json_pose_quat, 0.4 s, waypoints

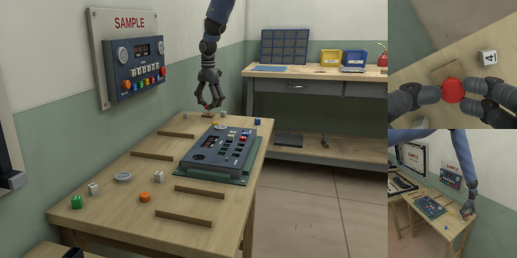R -73 -987 46, 1 1 -100, 27 96 2, 23, tips 0 -25 158, 15 21 161, -15 21 160. Base. Camera 1023 -329 404, -78 -53 -34, -55 83 -2
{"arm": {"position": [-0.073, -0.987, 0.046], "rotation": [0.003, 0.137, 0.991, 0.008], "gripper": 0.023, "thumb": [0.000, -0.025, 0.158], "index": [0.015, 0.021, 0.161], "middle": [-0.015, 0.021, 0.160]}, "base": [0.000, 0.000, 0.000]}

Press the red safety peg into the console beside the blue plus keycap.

{"arm": {"position": [-0.023, -0.919, 0.075], "rotation": [0.003, 0.104, 0.995, 0.006], "gripper": 0.009, "thumb": [0.000, -0.011, 0.153], "index": [0.015, 0.009, 0.155], "middle": [-0.015, 0.009, 0.155]}}
